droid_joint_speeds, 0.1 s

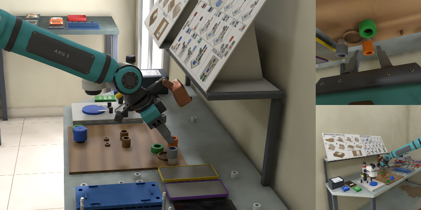R joints 10 -2 117 -10 30 16, 722 -133 62, 56 -19 -81, 32 95 0, 42. Camera 51 -1216 637, 47 81 -35, 87 -49 4

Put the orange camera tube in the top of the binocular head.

[0.00, 0.04, 0.00, -0.01, -0.04, 0.01, 0.62]
